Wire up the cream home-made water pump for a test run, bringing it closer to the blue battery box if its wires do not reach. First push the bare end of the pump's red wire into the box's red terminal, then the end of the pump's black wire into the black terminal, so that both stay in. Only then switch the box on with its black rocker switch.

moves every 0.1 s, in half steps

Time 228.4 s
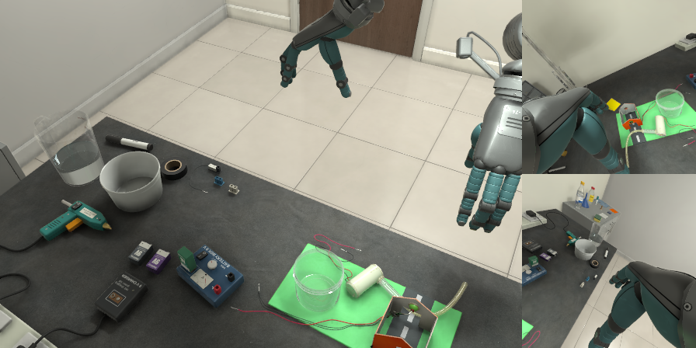C545 R520615419503599490414508550096t515488623i521606624m504606625r487607622e511550495 L571624362492600506534497594096t515512623i521394624m504394625r487393622e669588352

hold
B500496500
B500486500
B500473500
B500460500
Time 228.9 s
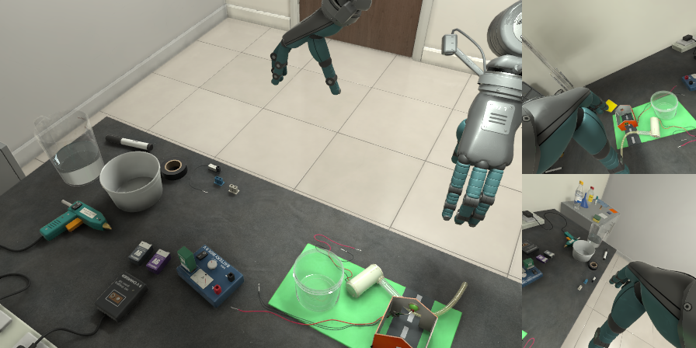C545 R516615422503599490414508550096t515488623i521606624m504606625r487607622e506550498 L567624364492600505534497594096t515512623i521394624m504394625r487393622e664588355

B500450501
B500442501
B500438501
B501438500
B501441500
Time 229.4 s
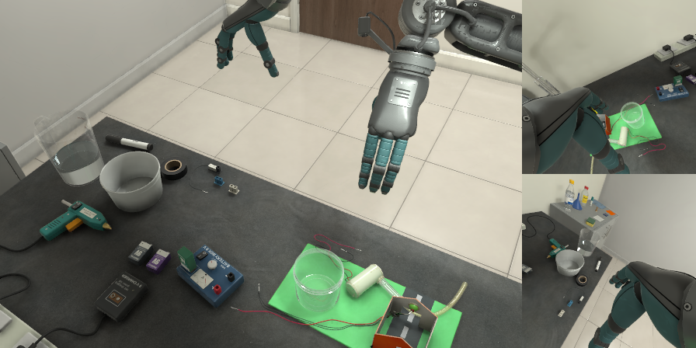C545 R487615440503599490414508550096t515488623i521606624m504606625r487607622e480550514 L537624383492600506534497594096t515512623i521394624m504394625r487393622e639588371

B500446501
B499455501
B500466500
B500480500
B500493500
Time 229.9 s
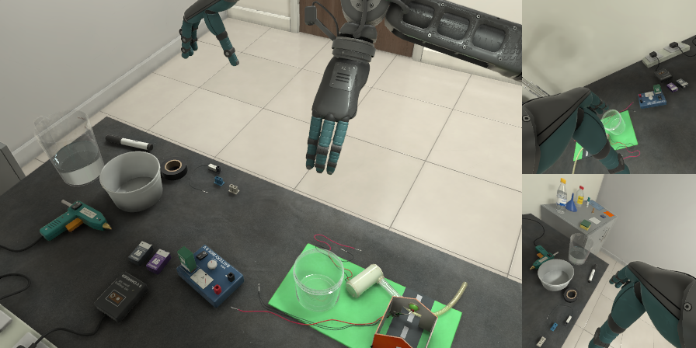C545 R470615450503599490414508550096t515488623i521606624m504606625r487607622e461550526 L521624393492600505534498594096t515512623i521394624m504394625r487393622e620588383

hold
hold
hold
hold
hold
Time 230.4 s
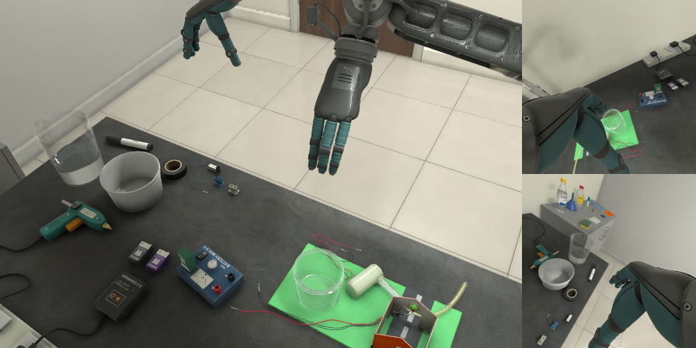C545 R471615450503599490414508550096t515488623i521606624m504606625r487607622e461550525 L522624392492600506534497594096t515512623i521394624m504394625r487393622e620588383

hold
R500504500 L500504500
R500514500e500514500 L500514500e500514500
R500528500e500528500 L500528500e500530500
R500540500e500540500 L500540500e500540500
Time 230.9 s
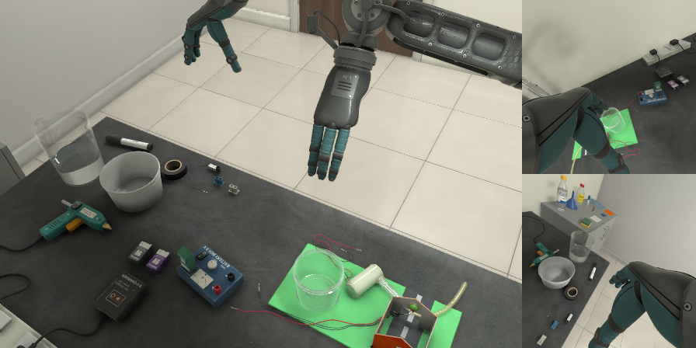C545 R471619450503599490414508550096t515488623i521606624m504606625r487607622e461553526 L522628392492600506534497594096t515512623i521394624m504394625r487393622e620591383

R500550500e502546500 L500548500e502542501
R500550500e502546500 L500550500e502542501
R500542502e500542500 L500544500e500542500
R500542500e500542500 L500542500e500542500
R500542500e500542500 L500542500e500542500
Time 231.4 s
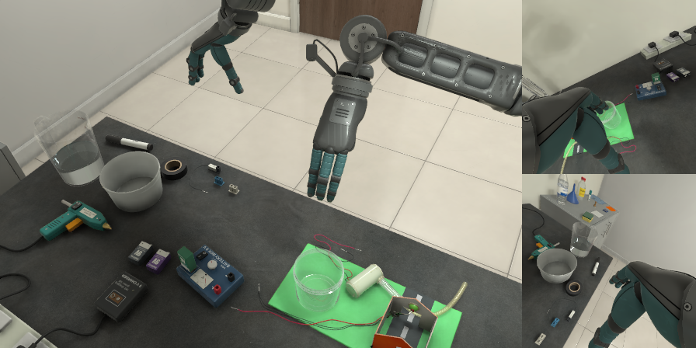C545 R471632450503599490414508550096t515488623i521606624m504606625r487607622e461565526 L522641392492600506534497594096t515512623i521394624m504394625r487393622e620603383

R500540500e500542500 L502540500e500542500
R500542500e500542500 L500542500e500542500
R500540500e500540500 L500540500e500542500
R500540500e500540500 L500540500e500542500
R500540500e500542500 L500540500e500542500
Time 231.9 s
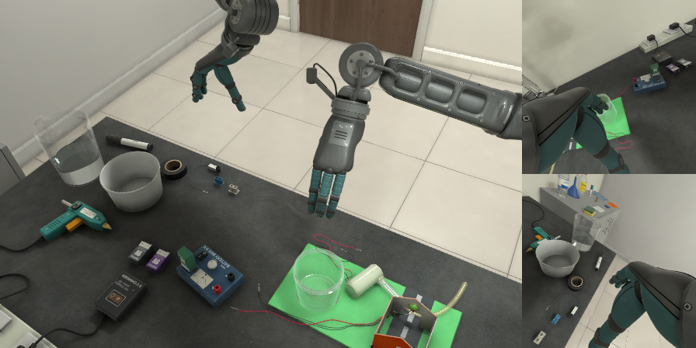C545 R471643450503599490414508550096t515488623i521606624m504606625r487607622e461577526 L522652392492600506534497594096t515512623i521394624m504394625r487393622e620614384

R500538500e500540500 L500540500e500542500
R500530500e498536499 L500530500e498540499
R500518500e496522499 L500516500e497526497
hold
hold
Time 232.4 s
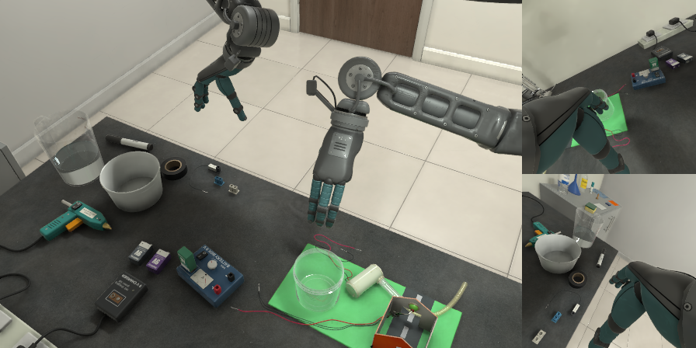C545 R471648450503599490414508550096t515488623i521606624m504606625r487607622e461584525 L522657392492600506534497594096t515512623i521394624m504394625r487393622e620622383

hold
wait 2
R500500500 Lm500501500
Li498500500m500515500r500508501
Li496500500m500547485r500538496
Li495500500m501555465r502563471
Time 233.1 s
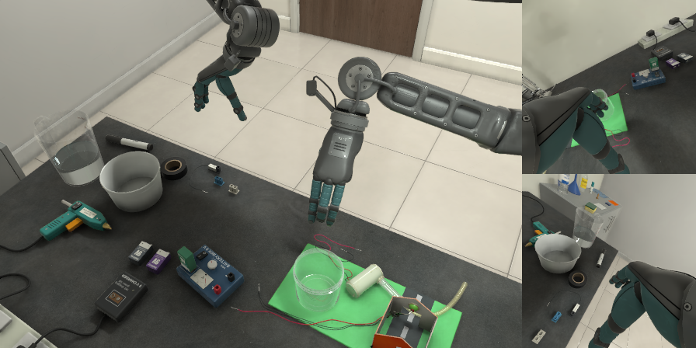C545 R471649450503599490414508550096t515488623i521606624m504606625r487607622e461584525 L522658392492600506534497594092t515512623i519394624m504415624r487407623e620622383

Lm502541453r502553450
Li498500500m502517465r503527454
Lm501505483r501505473
Lr500500491
Lr500499496
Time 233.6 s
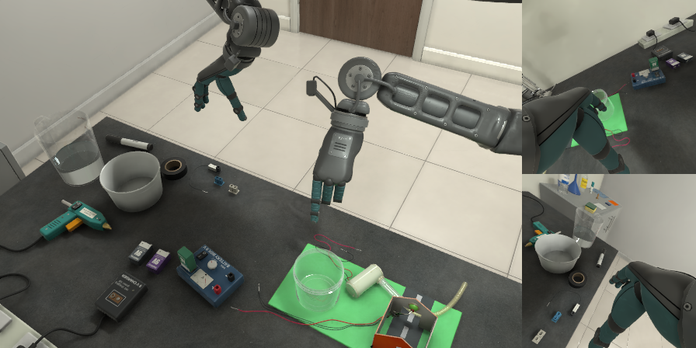C545 R471649450503599490414508550096t515488623i521606624m504606625r487607622e461584525 L522658392492600506534497594072t515512623i515395624m506456575r490460568e620622383

Rm500499500 Lm500500499
Ri498500500m500485500r500492501
Ri496500500m500453485r500462496
Ri495500500m501445465r502437471
Rm502459453r502447450
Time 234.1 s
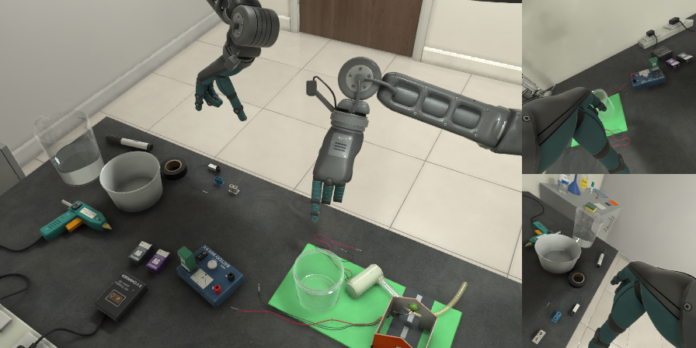C545 R471649450503599490414508550076t515488623i517605624m505553601r488552606e461584525 L522658392492600506534497594072t515512623i515395624m506456574r490460567e620622383

Ri498500500m502483465r503473454
Rm501495483r501496473
hold
Rr500501496
R501502498500496500500t500511501i500489501m500500499r500500498 L503500497498504500500t500489501i500511501
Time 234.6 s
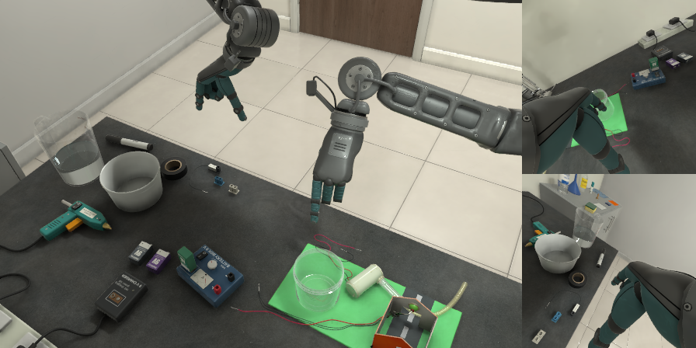C545 R471649450503599490414508550071t515488623i515605624m506544575r490540567e461584525 L522658392492600505534498594071t515512623i515395624m506456574r490460567e620622383

R504502493498490500500 L508500492494512499500t500488501
R509504487496482499500t500513500i500487500 L519500483489522498500t500487501i500513500
R514506480494472499500t500510496i499487489 L529502475483536498500t500490497i499513489
R517508475492464500500t500512490i500486484 L536506469477544497500t500489490i500514484
R520510473492460500500t501512484i501489485 L539506466474548496500t501488483i501511485
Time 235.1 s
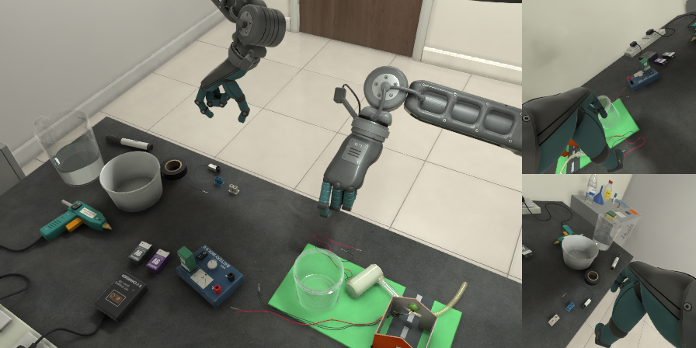C545 R474650445507599486404510527037t515510618i515580612m506544574r490540566e460582526 L529658386494599492560510579037t516490618i515420612m506456574r490460567e630618375

R520510473492460500500t501510486i502490492 L535506467474552496500t501491486i501503493e565454447
R520510473490460500500t501511492i502490498 L534506469474552496500t500496492i501503498e564450452
R520510471489458498500t500510497i501488499 L532508470475550498500t499499500i500501500e561452461
R518510473491458498500t501512499i501488500 L528510473475550498500t500492500i501508497m500500498r500500498
R518508473492460500500i500495500 L524512472474552496500t500497499i500504498m500500499r500500499
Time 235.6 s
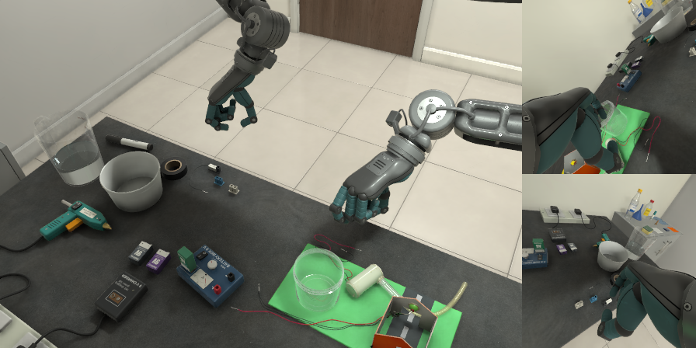C545 R480653437514597482401512488012t517526607i518563608m506544574r490540566e460578527 L537660377488595472590523538024t516481609i517427607m506456573r490460566e647605364

R518508471490460500500i501495500 L522512472474552496500t500491497i501508497m500500498r500500497
R520510471489460498500t500505500 L521514474476550495500t500503498i499496501m500500501r500500501
R518510473491460498500t500502500i500499499 L519514477477550497500
R518510473492458500500t500501498i501493497m500500499r500500499 L513514478475552498500e524456480
R520510471490458500500t500500499i500499500m500500501r500500501 L511516479474552496500e513456478
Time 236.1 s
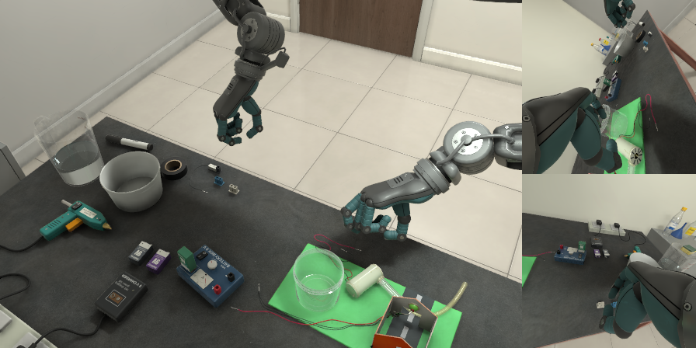C545 R486656429522596480413509451004t517532606i519558606m506543574r490540566e459575528 L541664370473587459596523486027t516482606i516425607m506456574r490460566e657594358

R520510471489460498500t500503499i500497499m500500499r500500499 L509516479474550496500e507462480
R518508471491460498500t501511496i501492496m500500497r500500498 L507518480477550497500
R518508471492460500500t500501500i500499500m500501500r500500499 L504520483477552497500
R517510469490460500500t501505498i501496498m500500499r500500499 L500520484474552496500
R520510471489460498500t500496503i499506503m500500502r500500502 L498520484474550496500
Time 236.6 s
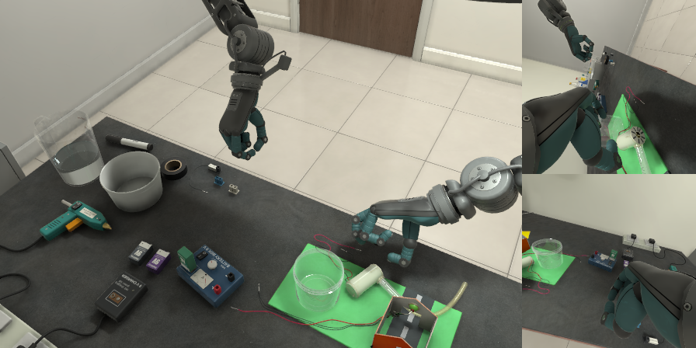C545 R491658421529594481438504422000t518538604i519554605m506544572r490540564e459576527 L542669365455578456578511438027t516482606i516424607m506456574r490460566e656585353

R518508473491462498500 L495518487477548497500
R513506478494468499500m500500502 L493516489481540496500
R508504484494478499500 L496512493487528497500
R506502490496488499500 L497508497493516498500
R503502497
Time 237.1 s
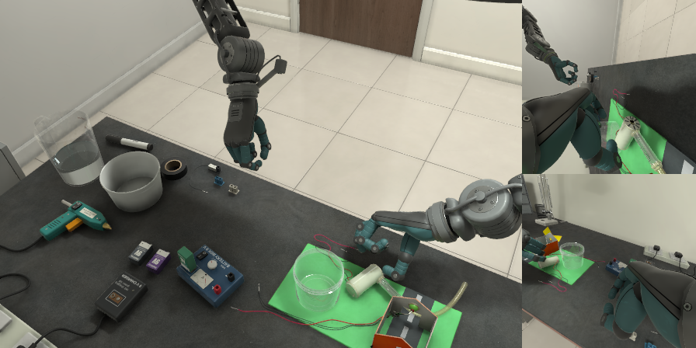C545 R494659417534593483456500410002t518535606i518559608m506544574r490540566e458578525 L540672363445573460558500419027t516482606i516424607m506456574r490460566e649579348

hold
hold
hold
L497504497
L496508493
L493516487
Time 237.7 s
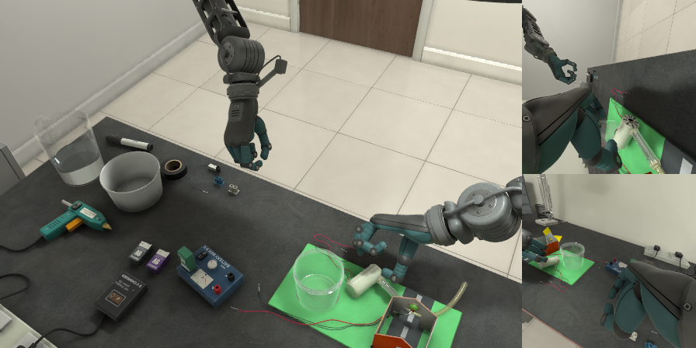C545 R494659417534593483456500410002t518535606i518559608m506544574r490540566e458578525 L540673361445573460558500419027t516482606i516424607m506456574r490460566e648580348

L492522485
L495526489
L496526493
L499526496
L500524498
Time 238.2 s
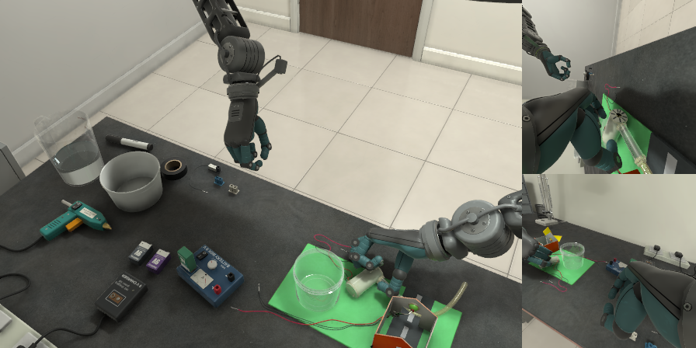C545 R494659417534593483456500410002t518535606i518559608m506544574r490540566e458578525 L538680359445574461558500419027t516482606i516424607m506456574r490460566e647585350

L502518500
L500510500
L500506500
hold
hold
hold
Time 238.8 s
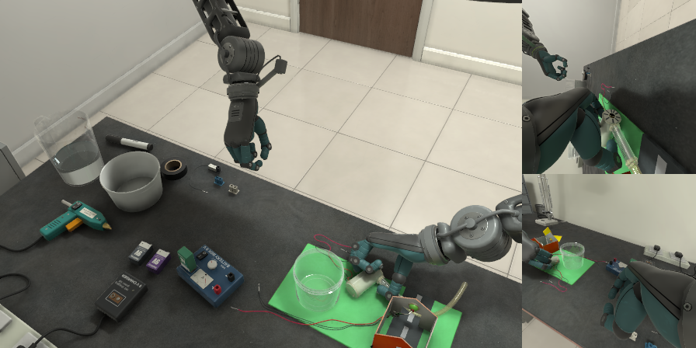C545 R494659417534593483456500410002t518535606i518559608m506544574r490540566e458578525 L538682359445573460558500419027t516482606i516424607m506456574r490460566e647588352

Lt501489500i501512500
Lt501488500
Li501507500
Lt500499500i500500499
Lt500505499i501503498m500500499r500500499
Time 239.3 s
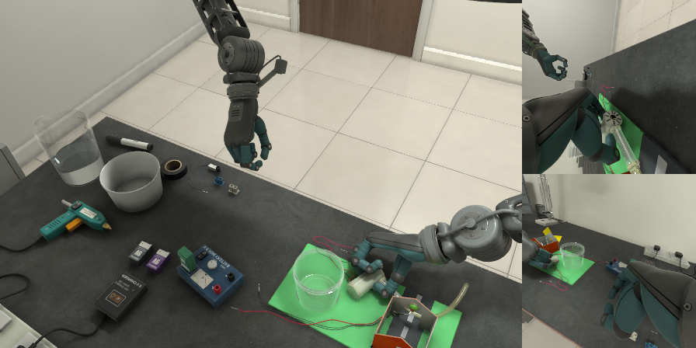C545 R494659417534592483456500410002t518535606i518559608m506544574r490540566e458578525 L538682359445573460558500419014t517474607i517432608m506456574r490460566e647588352

Lt500503499i501506498m500500497r500500497
Lt500500498i501506498
Lt500497499i500503499m500500497r500500497
Lt501494498i501505499m500500497r500500497
Lm500500497
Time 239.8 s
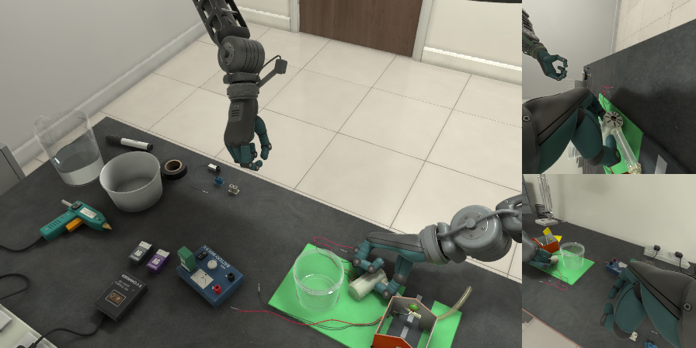C545 R494659417534592483456500410002t518535606i518559608m506544574r490540566e458578525 L538682359445573460558500419015t517476606i518435607m506456570r490459562e647588352

Li501507498m500500497r500500497
Lt500496498m500500497
Lm500500497r500499497
hold
Lm500499497r500499498
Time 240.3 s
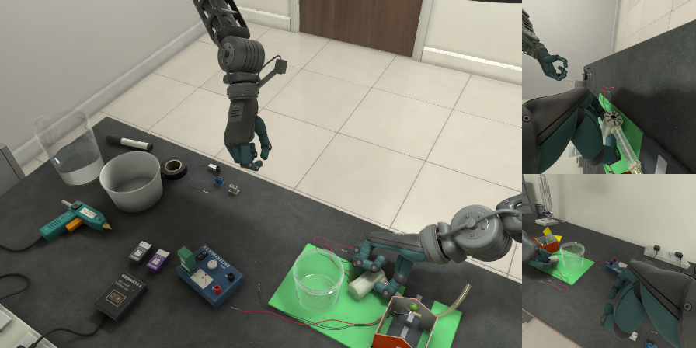C545 R494659417534592483456500410002t518535606i518559608m506544574r490540566e458578525 L539682359445573460558500419014t517475607i517434608m506456565r490459558e647588351

L500498502
L501494506r500499498
L501488514
L498484527
L486486536
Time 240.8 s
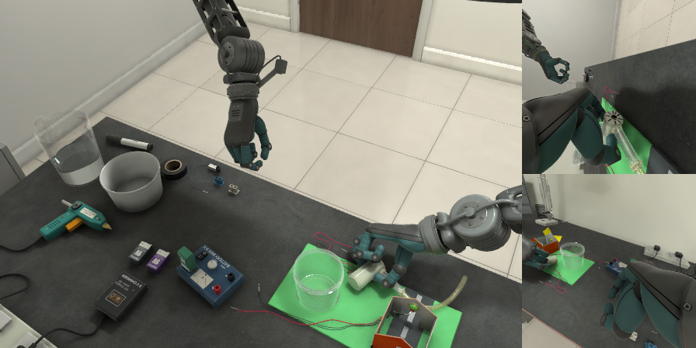C545 R494659417534592483456500410002t518535606i518559608m506544574r490540566e458578525 L538680363445573460558500419015t518475607i517434608m506455563r490457556e647586351

L469492540
L456498541
L448498539
L455500527
L473502515
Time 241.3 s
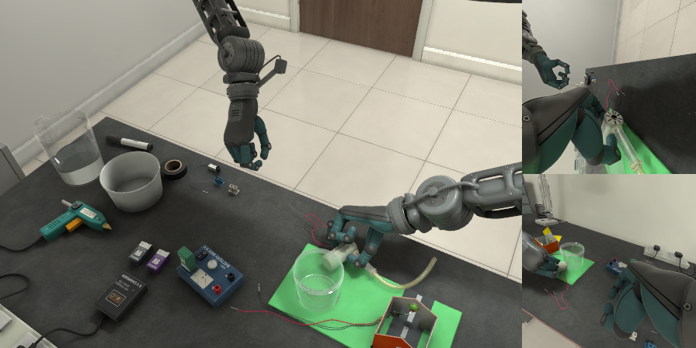C545 R494659417534593483456500410002t518535606i518559608m506544574r490540566e458578525 L528679373445573460558500419015t518475607i517434608m506455563r490457556e636588350

L498504499
L520506487
L528508479
L524510482
L516508490
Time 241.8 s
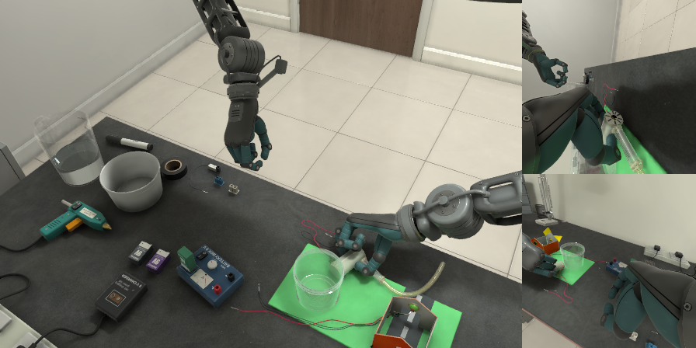C545 R494659417534592483456500410002t518535606i518559608m506544574r490540566e458578525 L532681369445573460558500419015t518475607i517434608m506455563r490457556e640589351

L507506496
L501504498
Lt498497498r500499500
hold
hold
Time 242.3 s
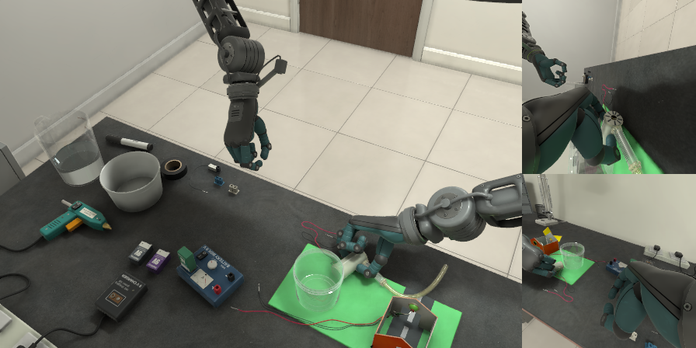C545 R494659417534593483456500410002t518535606i518559608m506544574r490540566e458578525 L532682369445573460558500419015t517474607i517434608m506455563r490457556e641589351

hold
Lt499498499i501506498
Lt500499500i500501500
L500502500t500502500i500498500
Lt500504500i500496500
Lt499507499i499492499m500500501r500501501
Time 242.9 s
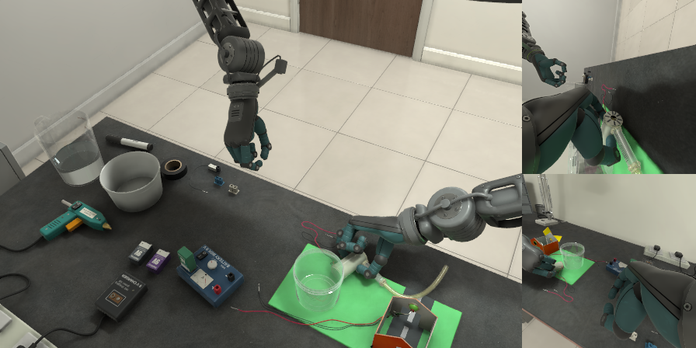C545 R494659417534593483456500410002t518535606i518559608m506544574r490540566e458578525 L532682369445573460558500419018t517476607i517432608m506455563r490457556e641590351

L500500500m500501505r500502505
Lt499502499m500502507r500503506
Li500499500m500501507r500502507
L500496502t500499500m500500506r500501505
L502488501r500500504
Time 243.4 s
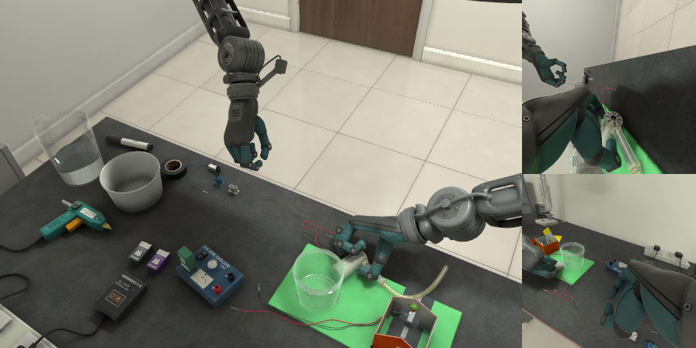C545 R494659417534593483456500410002t518535606i518559608m506544574r490540566e458578525 L532682369445573460558500419024t516481606i516426608m506457571r490460564e641589351

L504478501
L507462504m500500501
L510452506502498501500
L515452505507490502500m500500501
L521460503515482501500
